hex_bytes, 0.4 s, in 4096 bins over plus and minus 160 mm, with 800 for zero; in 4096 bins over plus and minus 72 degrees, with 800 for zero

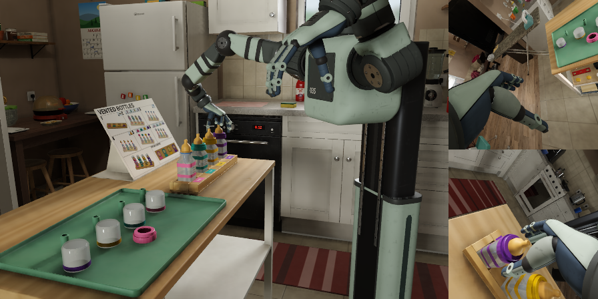R -29 291 1621, 0 100 0, 99 0 -12, 74, tips 11 -3 105, 21 83 106, 5 84 106, -9 35 51. L 120 47 625, 0 100 0, 96 0 26, 81, tips 13 10 103, 18 -89 104, 3 -90 105, -11 -90 102. Base. Camera 442, 0 23 97, 100 1 0

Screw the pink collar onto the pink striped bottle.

46A7836168037FC5E11628008008008008008007FB7F48018037EF8227FB802801800800800000800800800800800800800800800800800800800800800
